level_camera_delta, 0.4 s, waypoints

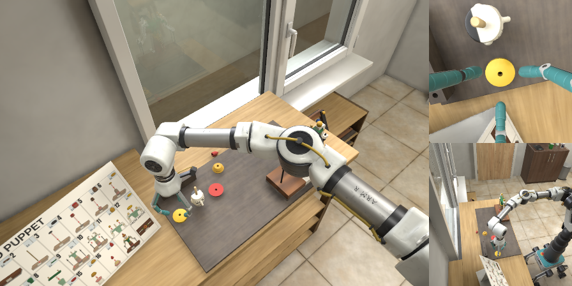R -187 879 462, 1 100 0, -12 0 -99, 57, tips 0 -35 199, 30 18 199, -30 18 200. Base. Camera 950, -5 76 65, 100 7 0

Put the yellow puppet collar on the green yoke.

R499548501500500500500t500500500i500500500m500500500 B500500500
